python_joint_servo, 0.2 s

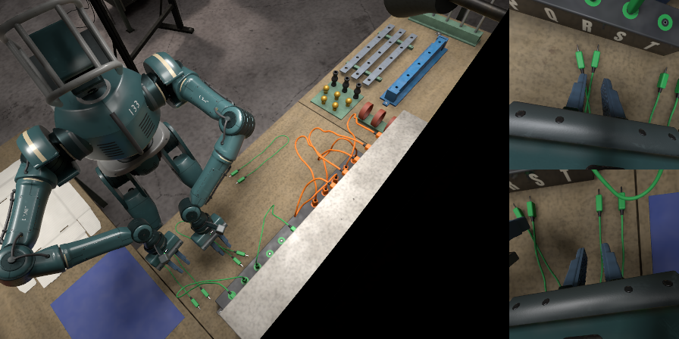R joints 93 38 -120 118 -136 57 -94, 461 -119 73, 48 11 -87, 23 -97 0, 23. L joints 95 8 -123 95 -121 64 -70, 504 21 61, 49 7 -87, 15 -99 0, 23. Torso joints 392. Base. Camera 878 -32 1134, -43 26 -86, 65 76 -9
right.servo_j([1.617, 0.658, -2.095, 2.057, -2.367, 1.002, -1.643])
right.gripper.move(0.023)
left.servo_j([1.654, 0.144, -2.144, 1.659, -2.111, 1.112, -1.226])
left.gripper.move(0.023)
torso.move(0.392)
base.move(0.000, 0.000, 0.000)

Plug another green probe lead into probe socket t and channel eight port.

right.servo_j([1.613, 0.657, -2.099, 2.052, -2.387, 0.997, -1.634])
left.servo_j([1.651, 0.143, -2.146, 1.643, -2.114, 1.105, -1.234])
